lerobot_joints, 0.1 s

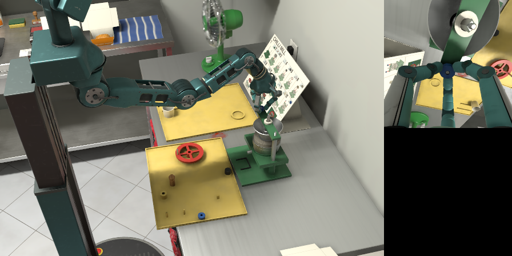R joints -12 61 54 -13 -78 -161, 705 107 235, 0 0 -100, -99 15 0, 20, tips 0 -19 152, 16 9 151, -16 9 152. Torso joints 733. Base. Camera 188 -1267 1356, 13 75 -64, 98 -20 -4
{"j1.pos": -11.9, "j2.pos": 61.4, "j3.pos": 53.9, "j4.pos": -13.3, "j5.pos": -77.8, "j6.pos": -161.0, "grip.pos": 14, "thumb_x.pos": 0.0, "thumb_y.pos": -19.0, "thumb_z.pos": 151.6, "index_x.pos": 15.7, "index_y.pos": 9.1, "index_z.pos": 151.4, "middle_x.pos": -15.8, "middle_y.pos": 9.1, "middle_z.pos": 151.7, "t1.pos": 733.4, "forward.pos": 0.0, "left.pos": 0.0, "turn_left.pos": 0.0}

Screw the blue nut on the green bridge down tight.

{"j1.pos": -14.4, "j2.pos": 66.2, "j3.pos": 43.0, "j4.pos": -28.8, "j5.pos": -81.0, "j6.pos": -135.0, "grip.pos": 4, "thumb_x.pos": 0.0, "thumb_y.pos": 0.5, "thumb_z.pos": 141.2, "index_x.pos": -7.5, "index_y.pos": -4.3, "index_z.pos": 136.0, "middle_x.pos": 9.4, "middle_y.pos": -5.4, "middle_z.pos": 135.4, "t1.pos": 733.5, "forward.pos": -0.1, "left.pos": 0.0, "turn_left.pos": 0.0}
